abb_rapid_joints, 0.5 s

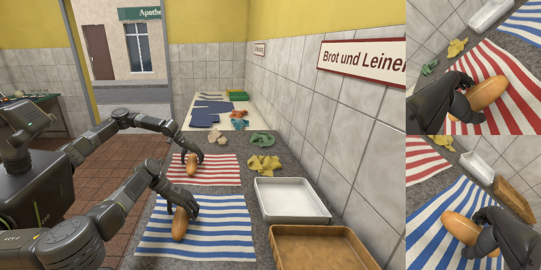R joints 114 13 -97 94 -115 83 -91, 560 22 32, 0 0 -100, 100 -9 0, 75, tips 15 2 124, 21 92 125, 4 91 126, -13 92 122, -28 96 107. L joints -50 116 60 95 85 -52 28, 589 368 32, 0 -1 -100, -100 8 0, 75, tips 15 -1 124, 21 -91 125, 4 -91 125, -13 -92 121, -28 -97 106. Torso joints 169. Base. Camera 635 -550 604, 2 91 -41, 100 -3 -3
T_ROB_R: MoveAbsJ [113.6,13.4,-97.0,94.3,-115.0,82.9,-91.3], vmax, fine, tool0;
T_ROB_R: g_MoveTo 74.8;
T_ROB_R: Set_thumb [15.1,1.8,124.4];
T_ROB_R: Set_index [21.3,91.8,125.3];
T_ROB_R: Set_middle [3.5,91.5,125.7];
T_ROB_R: Set_ring [-12.6,92.2,121.9];
T_ROB_R: Set_little [-27.8,95.8,106.7];
T_ROB_L: MoveAbsJ [-50.4,115.8,60.4,94.9,85.3,-52.1,28.5], vmax, fine, tool0;
T_ROB_L: g_MoveTo 74.9;
T_ROB_L: Set_thumb [15.0,-1.5,124.4];
T_ROB_L: Set_index [21.0,-91.3,125.3];
T_ROB_L: Set_middle [3.8,-91.5,125.3];
T_ROB_L: Set_ring [-13.0,-91.9,121.4];
T_ROB_L: Set_little [-27.7,-96.6,106.2];
Set_torso [169.0];
Set_base [0.0,0.0,0.0];

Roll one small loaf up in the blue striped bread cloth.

T_ROB_R: MoveAbsJ [114.7,13.2,-96.2,93.9,-113.9,83.6,-92.1], vmax, fine, tool0;
T_ROB_R: g_MoveTo 57.0;
T_ROB_R: Set_thumb [15.1,12.8,124.4];
T_ROB_R: Set_index [21.3,80.8,125.3];
T_ROB_R: Set_middle [3.5,80.5,125.7];
T_ROB_R: Set_ring [-12.6,82.2,121.9];
T_ROB_R: Set_little [-28.0,83.7,109.6];
T_ROB_L: MoveAbsJ [-48.5,116.0,60.7,94.8,85.9,-53.9,28.0], vmax, fine, tool0;
T_ROB_L: g_MoveTo 57.0;
T_ROB_L: Set_thumb [15.0,-12.5,124.4];
T_ROB_L: Set_index [21.0,-79.3,125.3];
T_ROB_L: Set_middle [3.8,-80.4,125.3];
T_ROB_L: Set_ring [-12.0,-79.9,121.4];
T_ROB_L: Set_little [-27.8,-82.5,109.7];
